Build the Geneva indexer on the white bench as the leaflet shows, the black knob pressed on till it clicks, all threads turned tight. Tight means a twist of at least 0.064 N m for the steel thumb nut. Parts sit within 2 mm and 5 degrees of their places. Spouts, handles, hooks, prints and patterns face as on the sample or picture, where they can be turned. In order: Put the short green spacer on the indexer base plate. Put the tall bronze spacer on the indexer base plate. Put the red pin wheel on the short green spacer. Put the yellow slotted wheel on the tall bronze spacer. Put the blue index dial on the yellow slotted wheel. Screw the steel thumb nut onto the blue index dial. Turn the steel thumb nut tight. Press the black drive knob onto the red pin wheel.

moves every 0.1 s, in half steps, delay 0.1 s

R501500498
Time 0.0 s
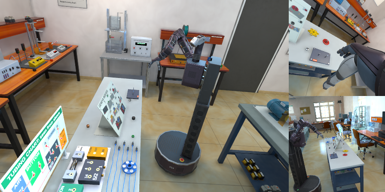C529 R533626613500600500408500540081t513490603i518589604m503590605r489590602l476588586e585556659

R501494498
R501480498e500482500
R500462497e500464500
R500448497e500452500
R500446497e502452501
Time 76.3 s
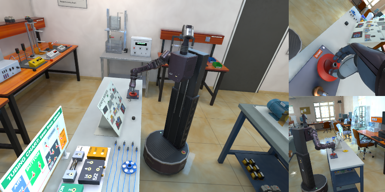C529 R488696624497600506497506400028t513519604i520559605m505560605r492534556l482533551e543640679

R425470472498530499500
R404484462498538499500
R394492460498540499500
R392498459497542500500
R391498458496544502500
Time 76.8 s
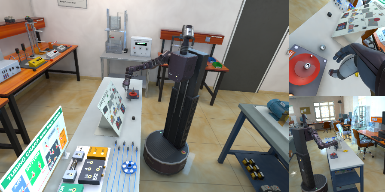C529 R470691618500600505473505404028t513519604i520560605m505560605r492534556l482533551e530641674

R391500458496544502500
R391500458496542502500
R392502459496542502500
R397504459498540503500
R409510463498536503500
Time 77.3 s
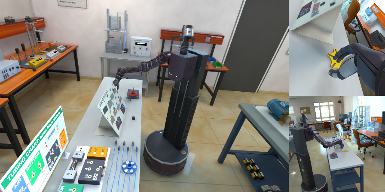C529 R443691608501600502440502420028t513519604i520560605m505560605r492534556l482533551e513645659

R433516470499528502500
R459520481499518502500
R482518490
R495510497500502503500
hold
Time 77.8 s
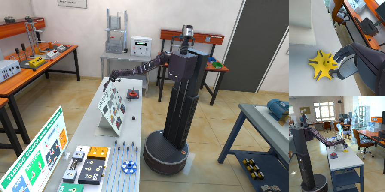C529 R428694602501600500425500434028t513519604i520560605m505560605r492534556l482533551e505648645

hold
hold
hold
R503498500
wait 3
R500508493500502500500
R499520484
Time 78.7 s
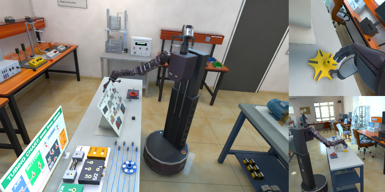C529 R428695602500600500425500434028t513519604i520560605m505560605r492534556l482533551e505648645

R499534477
R500542478
R502542487
R501532496
R500516500
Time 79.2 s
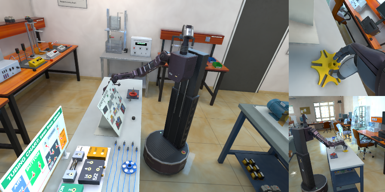C529 R427703598500600500425500434028t513519604i520560605m505560605r492534556l482533551e505651640

hold
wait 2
Rt499504501i499498501m499497501
Rt500506500i499495499m499495498
Rt500507500i499495499m499495498
Rt501509499i499495499m499495498
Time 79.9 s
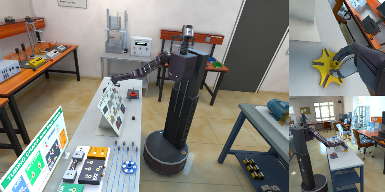C529 R427705598500600500425500434023t512522605i519558606m505557605r492534556l482533551e505651638

Rt501508499i499495499m499496499
Rt501510498i499495498m499495498
Rt500510498m499495498
Ri500495499
Rt499510497m500495498
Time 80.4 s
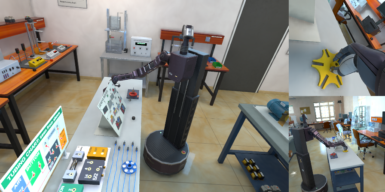C529 R427705598500600500425500434014t513527605i518554604m503553603r492534556l482533551e505651638

Rt499511497
hold
hold
R503486500
R503470500
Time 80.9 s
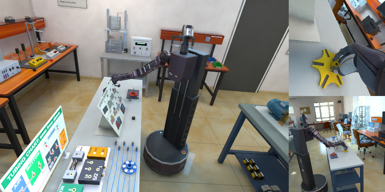C529 R427705598500600500424500434014t512528605i519554605m502553603r492534556l482533551e505651638

R508446503
R514426508500498500500
R531414519500494500500
R549414532500492500500
R572434548500488500500e541476585
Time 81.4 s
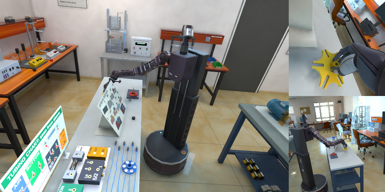C529 R430692600500600500426500433014t512528605i519554605m502553603r492534556l482533551e506648646

R586460558498484499500e557480589
R595484564500482497500e571482586
R596496565501482498500
R596500565501482498500
R598500566500482500500
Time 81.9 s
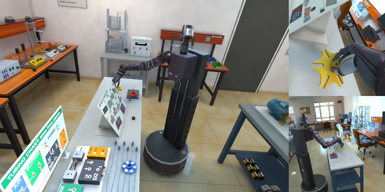C529 R450682614500600500434500424014t512528605i519554605m502553603r492534556l482533551e520643667

R598500566500482500500
R598500566501482498500
R598502566501482498500
R593504562501482498500
R582508557501484498500
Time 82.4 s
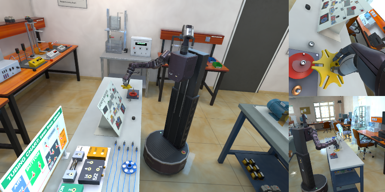C529 R473682630499600500447500415014t512528605i519554605m502553603r492534556l482533551e544640679

R567510547500488500500
R546514532500492500500
R527516517
R509510504501498498500
hold
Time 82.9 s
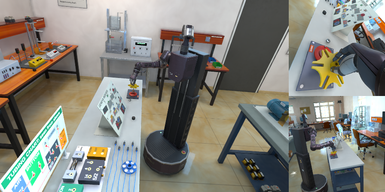C529 R488685640499600500455500411014t512528605i519554605m502553603r492534556l482533551e560639681

R500500497
hold
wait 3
R498500496
hold
hold
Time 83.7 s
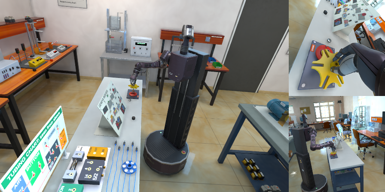C529 R489685640500600501455500411014t512528605i519554605m502553603r492534556l482533551e560639681

hold
R501504496499508494500
R499510494499514492500
R498514496499512494500
R500516497501506498500
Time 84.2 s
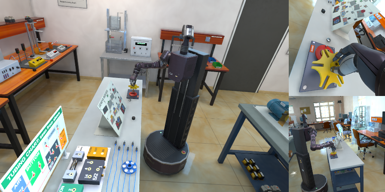C529 R488687640503600500450501413014t512528605i519554605m502553603r492534556l482533551e559639681

R502520497
R501524496
R500532497
R500538497
R500534497
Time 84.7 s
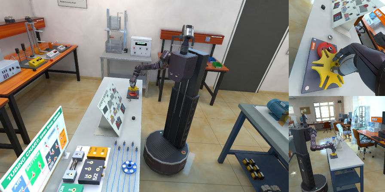C529 R488693640503600500449502414014t512528605i519554605m502553603r492534556l482533551e560642679

R500524497
R500512497
hold
hold
hold
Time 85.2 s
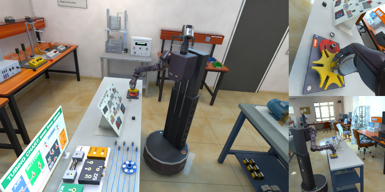C529 R488698640503600500449502414014t511527605i519554605m502553603r492534556l482533551e560644678

Rt500505498i500498499m500498499
Rt499500500i500499500m500499500
Rt500498500i500502500m500502500
Rt500496500i500504500m500504500
Rt501490499i500508500m500508501
Rt501492499i500505500m502508501
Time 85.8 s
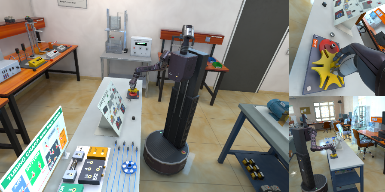C529 R488697640503600500449502414020t511524605i519557605m502556603r492534556l482533551e560644678

Rt501496499i500501500m503503501
R501494498t501492500i501507500m503507501
R501482498
R500464490
R500448476500498500500
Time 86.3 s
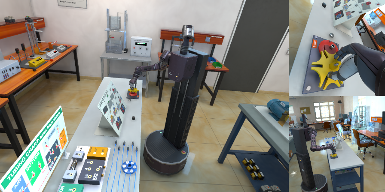C529 R488695640503600500449502414042t513512605i520567605m505567605r492534556l482533551e560643678

R503450446500494500500
R506466411500492500500
R506484387500490500500
R505494377500488500500e446534472
R505498377499488502500
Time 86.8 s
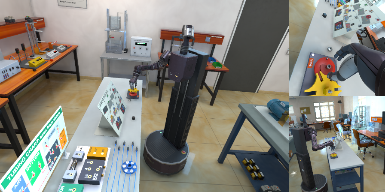C529 R489687622503600501454502411045t513511605i520568605m505568605r492534556l482533551e554643679

R508500376499488502500
R508500376497488500500
R508500376498488499500e418524453
R507500375500488500500e415524443
R507500378499488502500e417520434
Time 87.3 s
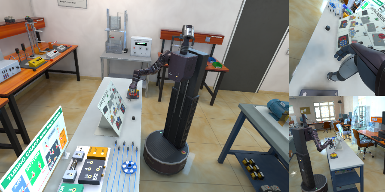C529 R491687592502600501463502407045t513511605i520568605m505568605r492534556l482533551e537652668

R507500378497488500500e423520425
R507500378497488500500e421512421
R508500376500488500500e420506412
R507500378500488500500e433506404
R508500376498488499500e445504398
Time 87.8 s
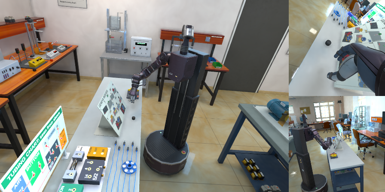C529 R492687562501600501473502404045t513511605i520568605m505568605r492534556l482533551e517656649

R511500376497488500500e458508393
R510500378499488502500e461500392
R510500378499488502500e471500387
R507500378499488502500e485498385
R508500376497488500500
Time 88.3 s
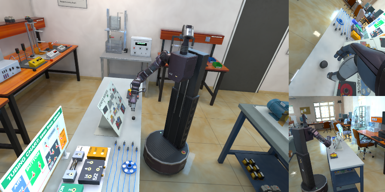C529 R494687532501600501483501402045t513511605i520568605m505568605r492534556l482533551e506656622

R510498378497488500500
R509498382499490502500
R510500392499490502500
R508500408499492502500
R508500430498492499500
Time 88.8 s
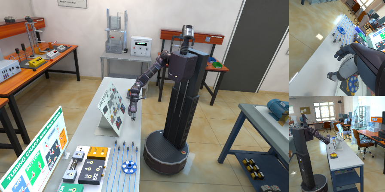C529 R495687504500600501492501400045t513511605i520568605m505568605r492534556l482533551e506653594

R505500455
R503500478
R503498492499500502500
hold
hold
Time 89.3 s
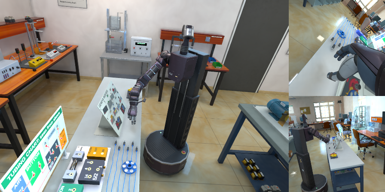C529 R496687495500600500495500400045t513511605i520568605m505568605r492534556l482533551e508650583

hold
hold
hold
R503500502
R505500503
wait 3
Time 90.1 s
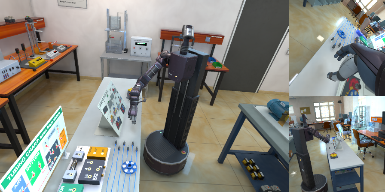C529 R496687496500600500495500400045t513511605i520568605m505568605r492534556l482533551e508650584

B502502500
B507508500
B514517500
B522527500
B529535500
B535542500
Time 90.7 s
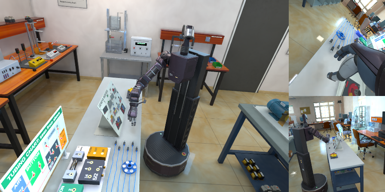C529 R496687489500600500495500400045t513511605i520568605m505568605r492534556l482533551e508650576

B539547500
B543551500
B545553499
B545553499
B543552500
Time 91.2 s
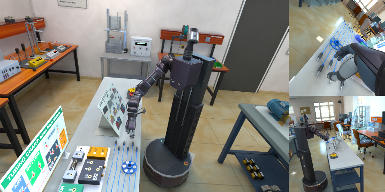C529 R495687456500600500495500400045t513511605i520568605m505568605r492534556l482533551e507650544

B540548500
B536544500
B530537500
B524529500
B517520500
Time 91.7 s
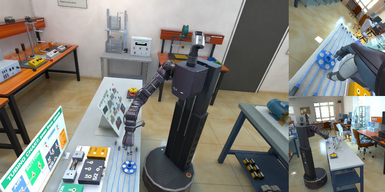C529 R493688425500600500495500400045t513511605i520568605m505568605r492534556l482533551e506650514

B510511500
hold
hold
hold
hold
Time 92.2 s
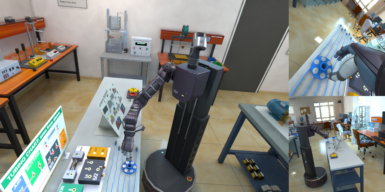C529 R493687418500600500495500400045t513511605i520568605m505568605r492534556l482533551e505650506

hold
hold
hold
hold
R504510498
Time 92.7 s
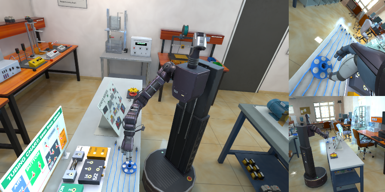C529 R493687418500600500495500400045t513511605i520568605m505568605r492534556l482533551e505650506

R505524493
R507544490
R508556486
R509562487
R508558489
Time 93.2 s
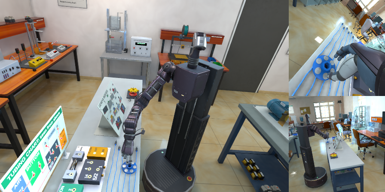C529 R494695416500600500495500400045t513511605i520568605m505568605r492534556l482533551e508651504

R505546493
R502532497
R502516501
hold
hold
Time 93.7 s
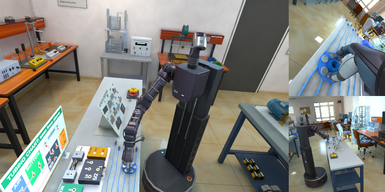C529 R494705415500600500495500400045t513511605i520568605m505568605r492534556l482533551e511653501

hold
Rt501509500i498498501m498497501
Rt500509500i499497500m498496500
Rt500510500i500494500m498494499
Rt500509499i500494499m499494498
Rt501509499i500494499m500494498
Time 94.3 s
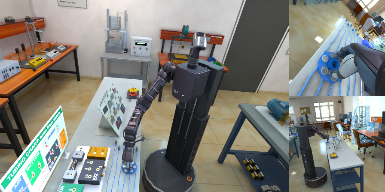C529 R494705415500600500495500400033t513519605i519564605m503564605r492534556l482533551e511653502

Rt501511498i500494499m500494498
Rt500511498
Rt499512498m501494498
Rt498512498i499494499
hold
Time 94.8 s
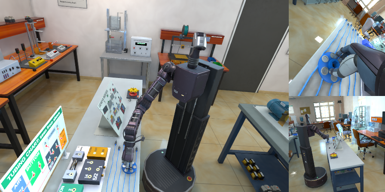C529 R494705415500600500495500400028t513522605i520562605m503562604r492534556l482533551e511653502

hold
hold
R503484500
R503470500
R501460498
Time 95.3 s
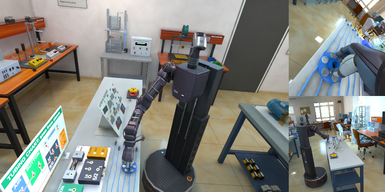C529 R495704415500600500495500400028t511521605i519561605m503562604r492534556l482533551e511653502

R500464500
R503476500
hold
R503498500
hold
hold
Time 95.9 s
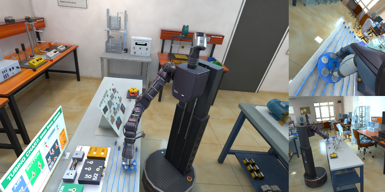C529 R494698415500600500495500400028t511521605i519561605m503562604r492534556l482533551e509652503

R502488501
R503474502
R502452511500502500500
R500438524498506499500
R494434557495512497500e463502564
R493442588493518493500e457506597
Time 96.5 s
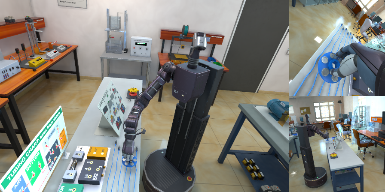C529 R494690417501600500493500400028t511521605i519561605m503562604r492534556l482533551e507651505

R491462611491524491500e468516619
R492480619491528491500
R492494624491530491500
R493496625493532493500
R493496625495534494500
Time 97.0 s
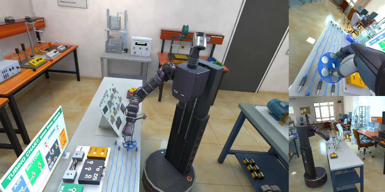C529 R492681442505599491473493404028t511521605i519561605m503562604r492534556l482533551e501655533

R495496623495536497500
R493498622497536498500
R494498620498536499500
R494498620498536499500
R495500623500536500500
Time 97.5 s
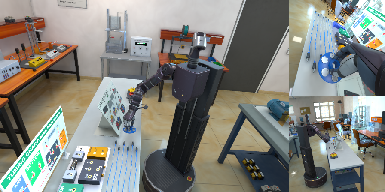C529 R490680472505599485445490417028t511521605i519561605m503562604r492534556l482533551e508655564

R495500623503536500500
R496500621503534500500
R496500621504534501500e551434602
R496502621506532499500e558430592
R496502621507532500500
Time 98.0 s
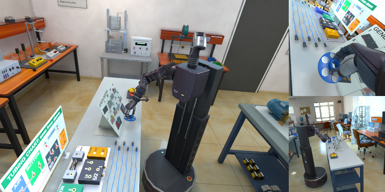C529 R489680503501599484423490436028t511521605i519561605m503562604r492534556l482533551e518642591

R497502620507530500500
R497502620508528499500
R496502621507526497500e616472544
R495502623507526497500e633496527
R496502624508526499500e634510511
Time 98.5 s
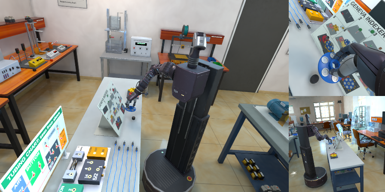C529 R488680532499599489410494456028t511521605i519561605m503562604r492534556l482533551e538628608

R497502623508524499500e618508499
R497504623507522497500e603510489
R499504621507522497500e587512483
R497504620507520497500e571518479
R498504618507520497500e556526476
